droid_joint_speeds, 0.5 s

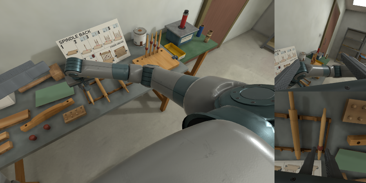R joints 52 13 -63 90 -148 92 64, 683 -13 76, 37 2 -93, 5 100 4, 27. L joints 27 17 3 144 -101 79 21, 478 66 456, 38 -92 -7, -82 -37 44, 128. Torso joints 772. Base. Camera 116 -37 706, 48 -30 -83, -53 -85 0

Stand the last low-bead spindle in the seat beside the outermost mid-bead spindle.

[0.01, 0.00, -0.04, -0.01, 0.00, -0.01, 0.01, 0.79, 0.00, 0.00, 0.00, 0.00, 0.00, 0.00, 0.00, 0.00, 0.000, 0.000, 0.000, 0.000]
